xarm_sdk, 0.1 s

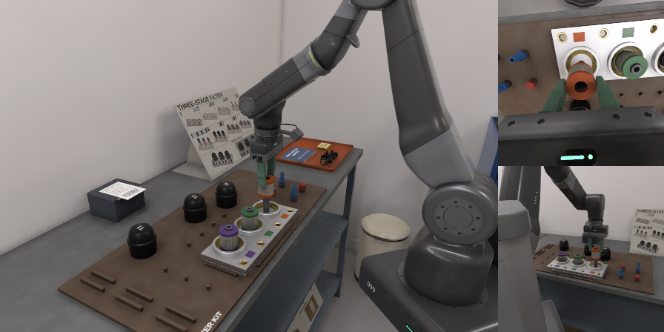R 299 -402 134, 0 0 -100, 73 69 0, 45. Base. Camera 615 435 543, -28 -88 -38, -95 30 0
arm.set_servo_cartesian([298.9, -401.6, 134.2, -179.7, 0.0, 133.5])
arm.set_gripper_position(344)
base.move(0.0, 0.0, 0.0)

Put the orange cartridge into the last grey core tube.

arm.set_servo_cartesian([299.2, -401.3, 113.0, -179.7, 0.0, 133.5])
arm.set_gripper_position(270)
base.move(0.1, 0.0, 0.0)
